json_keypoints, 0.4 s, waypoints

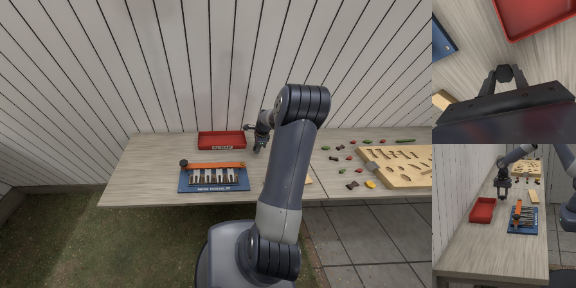R 540 -102 36, 0 0 -100, 99 -11 0, 38. Base. Camera 20 150 673, 66 -2 -75, -4 -100 0
{"arm": {"points": [540.4, -101.9, 156.1, 511.5, -98.8, 36.1, 569.2, -105.0, 36.1]}, "base": [0.0, 0.0, 0.000]}

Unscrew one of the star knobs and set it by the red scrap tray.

{"arm": {"points": [548.8, -109.3, 137.1, 539.4, -107.4, 17.1, 559.1, -111.9, 17.2]}}
